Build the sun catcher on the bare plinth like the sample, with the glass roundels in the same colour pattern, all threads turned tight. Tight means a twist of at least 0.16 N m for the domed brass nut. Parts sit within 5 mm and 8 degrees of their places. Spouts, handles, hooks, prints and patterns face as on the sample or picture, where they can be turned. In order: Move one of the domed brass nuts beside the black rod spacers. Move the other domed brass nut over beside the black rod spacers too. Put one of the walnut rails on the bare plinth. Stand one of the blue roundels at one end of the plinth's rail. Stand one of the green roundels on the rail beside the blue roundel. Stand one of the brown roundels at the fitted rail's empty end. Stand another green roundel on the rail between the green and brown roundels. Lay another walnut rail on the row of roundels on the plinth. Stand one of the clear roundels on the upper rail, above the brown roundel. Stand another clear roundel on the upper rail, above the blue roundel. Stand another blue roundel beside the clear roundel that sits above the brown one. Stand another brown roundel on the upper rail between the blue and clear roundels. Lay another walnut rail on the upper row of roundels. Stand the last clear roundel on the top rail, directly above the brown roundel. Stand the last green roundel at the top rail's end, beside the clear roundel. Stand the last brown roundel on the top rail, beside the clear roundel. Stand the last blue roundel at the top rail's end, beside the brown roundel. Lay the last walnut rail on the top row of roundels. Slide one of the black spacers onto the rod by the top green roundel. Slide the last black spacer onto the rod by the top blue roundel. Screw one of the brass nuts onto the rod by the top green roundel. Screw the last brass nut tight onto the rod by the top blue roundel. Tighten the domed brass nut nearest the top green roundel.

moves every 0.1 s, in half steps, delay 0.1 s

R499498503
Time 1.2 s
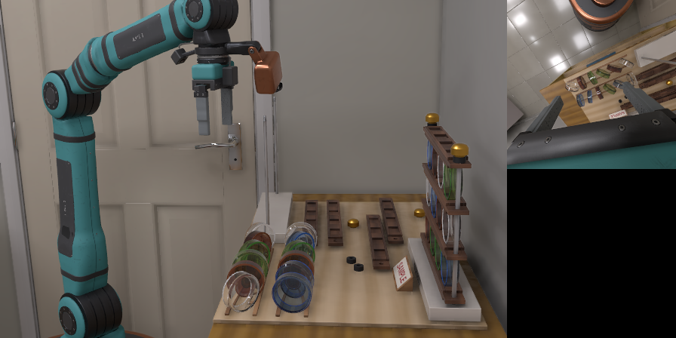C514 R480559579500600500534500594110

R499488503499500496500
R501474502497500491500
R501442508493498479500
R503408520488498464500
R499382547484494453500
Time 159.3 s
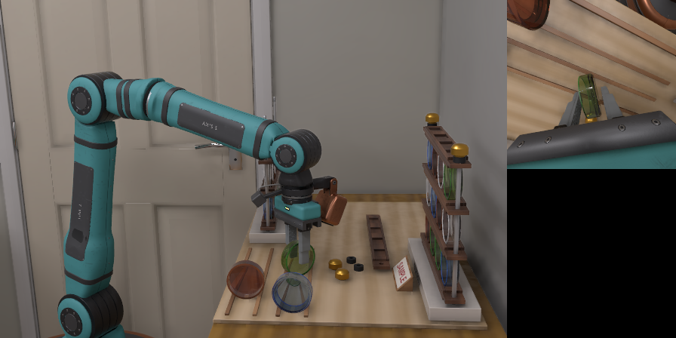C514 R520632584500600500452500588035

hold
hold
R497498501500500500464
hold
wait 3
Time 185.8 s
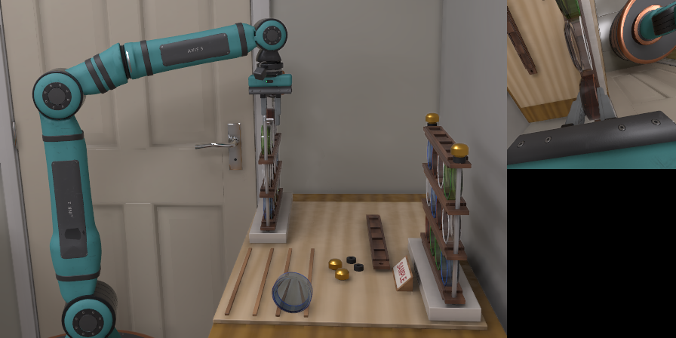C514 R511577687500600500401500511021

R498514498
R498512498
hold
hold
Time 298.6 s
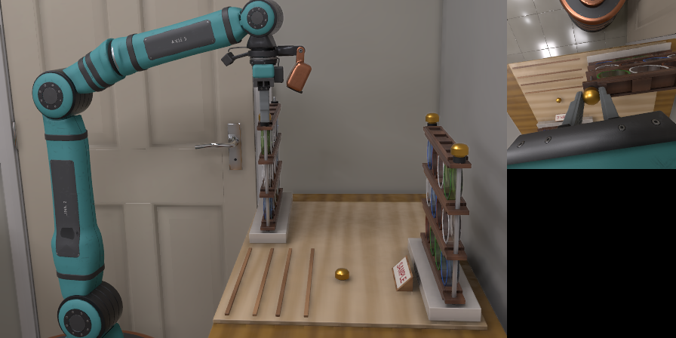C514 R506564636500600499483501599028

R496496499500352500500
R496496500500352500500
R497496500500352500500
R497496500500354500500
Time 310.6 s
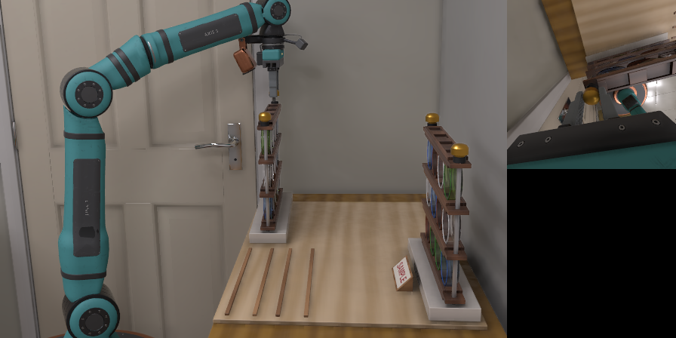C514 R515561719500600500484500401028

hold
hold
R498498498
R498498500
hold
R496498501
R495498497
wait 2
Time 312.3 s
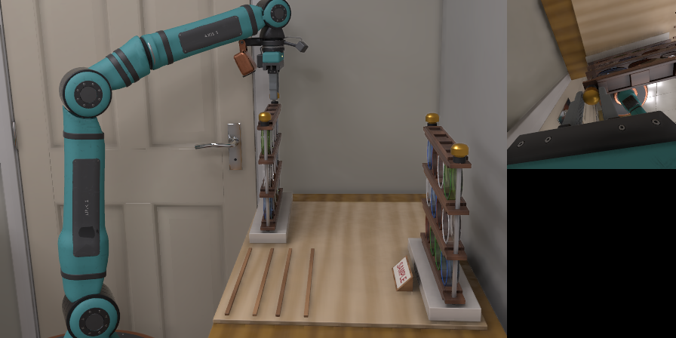C514 R515563719500600500484500401028

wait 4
R498498498500546500500
R496498499500592500500
R496498499500630500500
R497498499500642500500
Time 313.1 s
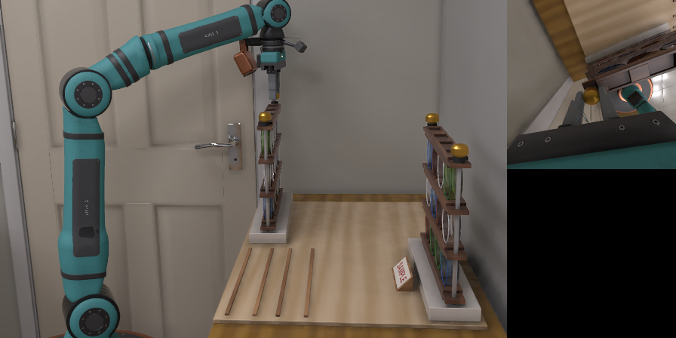C514 R515563719500600500457500410028

R497498499500644500500
R496498498500646500500
R496498499500646500500
R496498498500646500500
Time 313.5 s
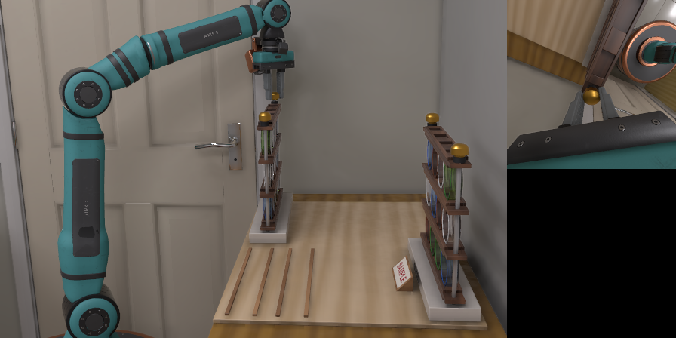C514 R515563719500600500405500470028

R496498499500646500500
R496498498500646500500
R496498499500646500500
R497498499500646500500
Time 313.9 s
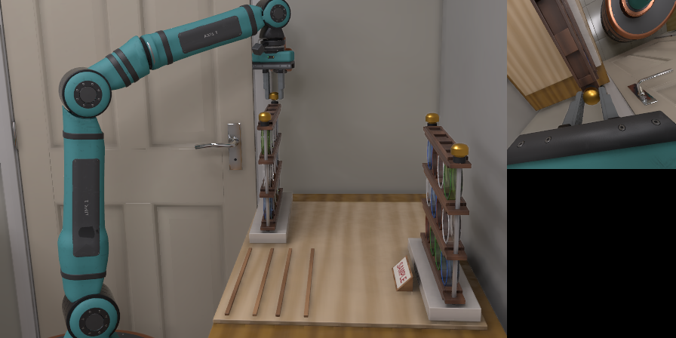C514 R515563719500600500413500549028

R497498500500646500500
R496498499500646500500
R497498498500646500500
R496498499500646500500
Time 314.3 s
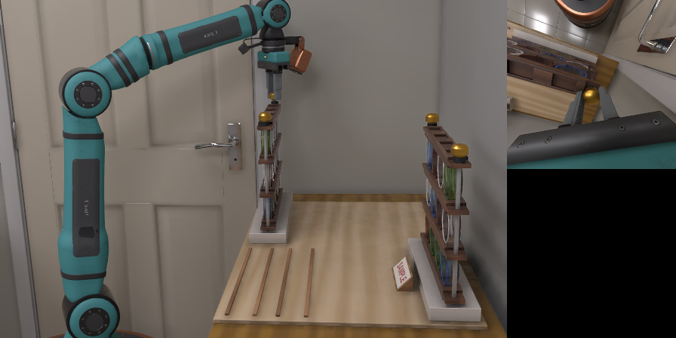C514 R515563719500600500477500597028

R496498499500646500500
R496498498500646500500
R498498499500646500500
R497498499500646500500
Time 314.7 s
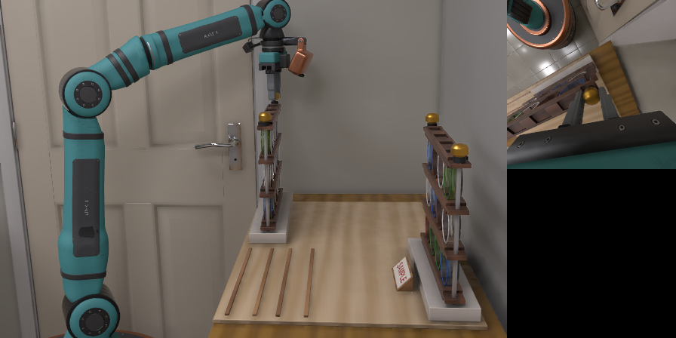C514 R515563719500600500556500583028

R497498500500646500500
R496498499500646500500
R496498498500646500500
R496498499500646500500
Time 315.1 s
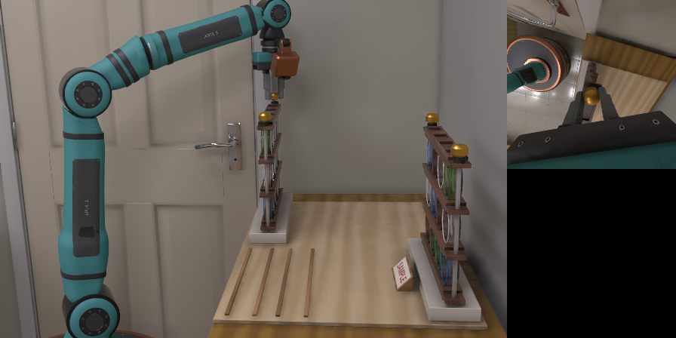C514 R515563719500600500599500515028

R496498498500646500500
R498498498500638500500
R497498499500600500500
R497498499500556500500
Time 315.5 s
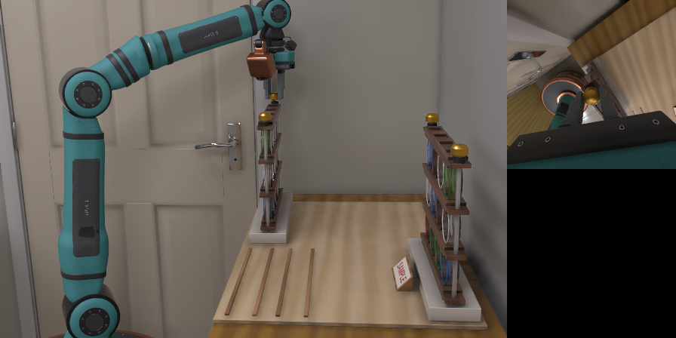C514 R515563719500600500579500439028

hold
hold
hold
hold
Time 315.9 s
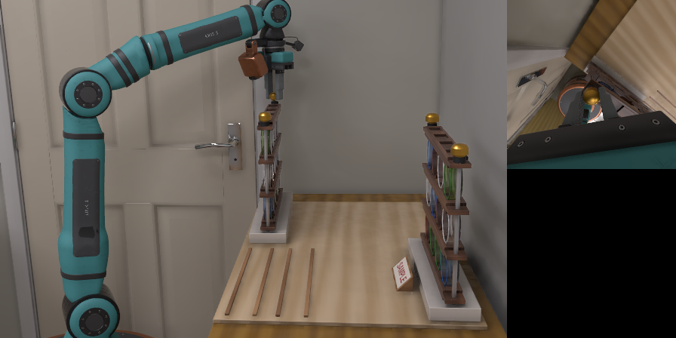C514 R515563719500600500569500428028

R496498499500456500510
R496498499500412500509
R496498499500376500500
R496498498500366500500
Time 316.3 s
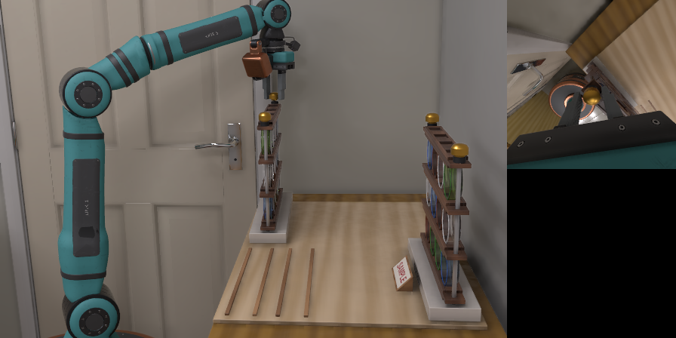C514 R514563719500600500591500457037

R496498497500362500500
R498498499500362500500
R498498498500362500500
R498498500500362498500
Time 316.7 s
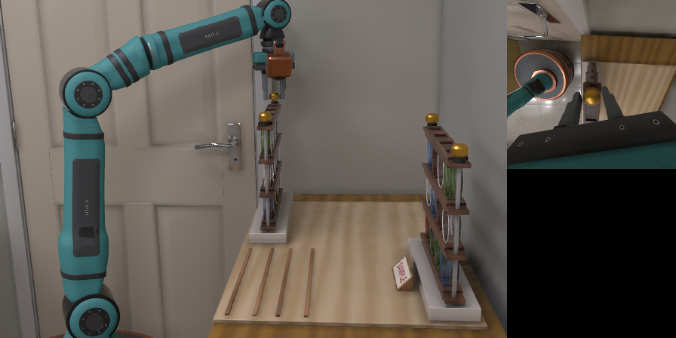C514 R515563719499600500594501533037

R496496499501362498500
R497496498501362498500
R497496497500362500500
R499498498500362500500
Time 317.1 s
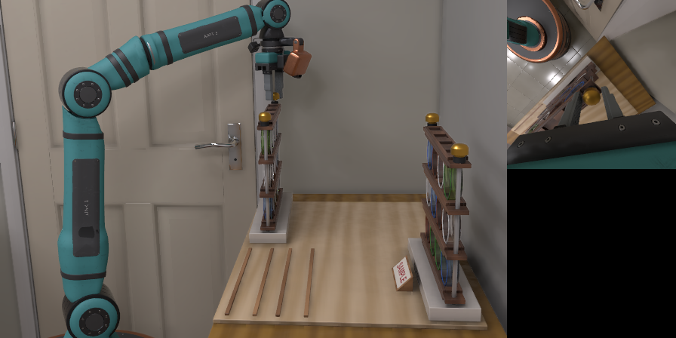C514 R514563719500600500544500590037

R497498499500362500500
R496498499500362500500
R496498498502362500500
R496498497502360500500
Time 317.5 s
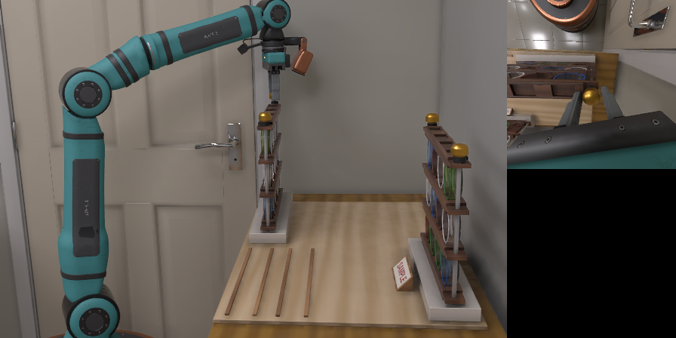C514 R514563719500600500468501595037

R499498497500360500500
R498496499500362500500
R497496500500362500500
R497496500500362500500
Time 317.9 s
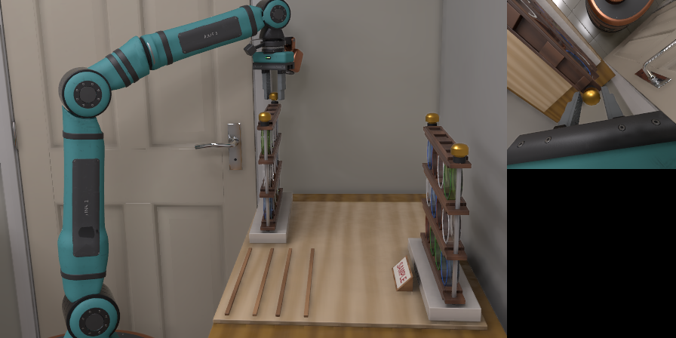C514 R515563719500600500410500544037

R496498497500362500500
R498498499500362500500
R498498498500362500500
R498498500500362500500
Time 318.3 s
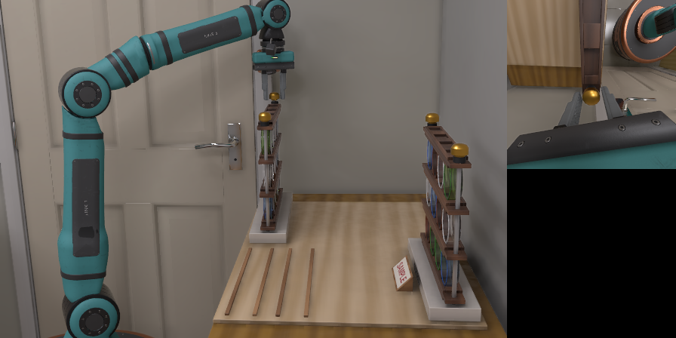C514 R515563719500600500405500468037

R496498499500362500500
R497496498500362500500
R497496497500362500500
R497496500500368500500
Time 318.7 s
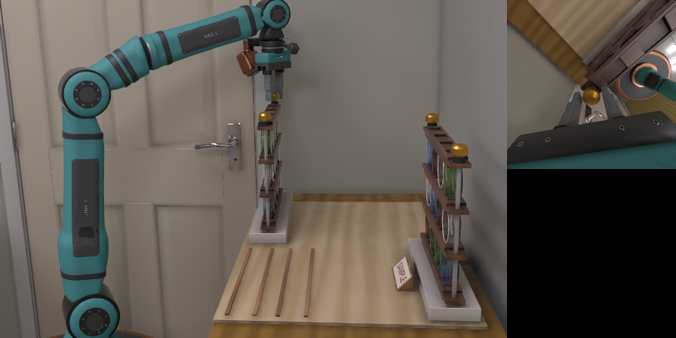C514 R515563719500600500455500410037

R497498499500404500500
hold
hold
hold
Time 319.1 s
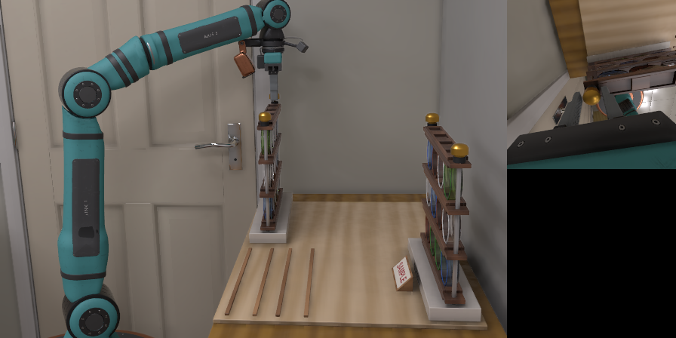C514 R515563719500600500496500400037

hold
R496498498500500500500
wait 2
R498496498500544500478
R498496498500586500500
R498498498500622500500
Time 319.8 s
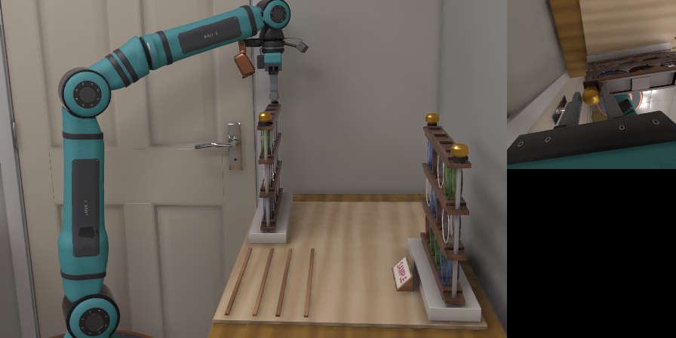C514 R514563719500600500486500401028

R498498498500634500500
R497498499500638500500
R497498499500640500500
R497498497500640500500
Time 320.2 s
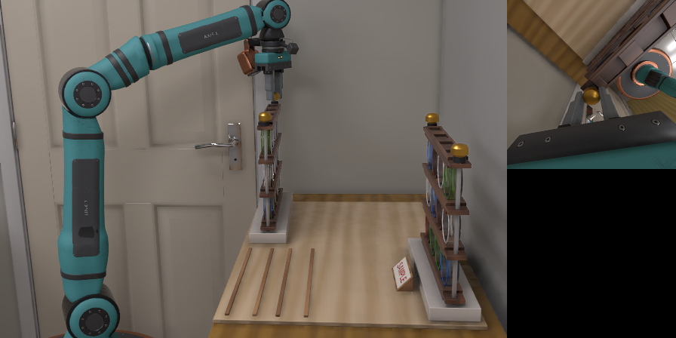C514 R515563719500600500423500437028

R497498498500638500500
R496498498500638500500
R496498497500638500500
R496498498500638500500
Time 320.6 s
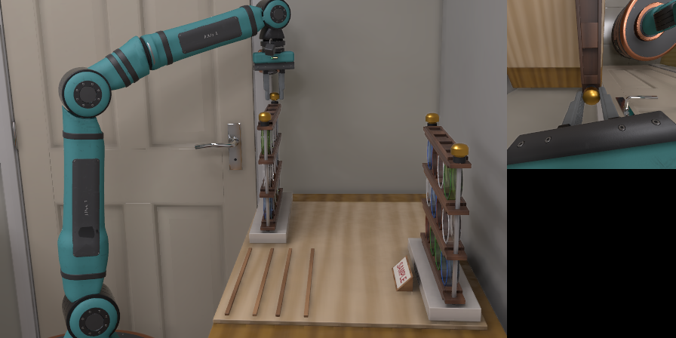C514 R515563719500600500401500510028

R498498498500638500500
R497498497500638500500
R496498498500640500500
R496498499500640500500
